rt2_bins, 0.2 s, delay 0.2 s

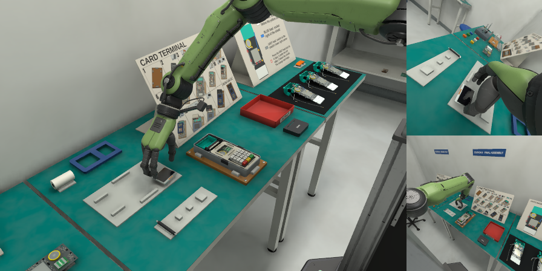R 352 -596 871, 0 1 -100, 99 12 0, 66, tips 15 7 125, 24 88 125, 6 87 125, -10 40 67. Base. Camera 804 -78 1443, -63 -52 -57, -64 77 0

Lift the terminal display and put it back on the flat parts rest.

0 129 128 125 128 128 128 79 128 128 128 128 128 128 128 128 128 128 128 128 128 128 128
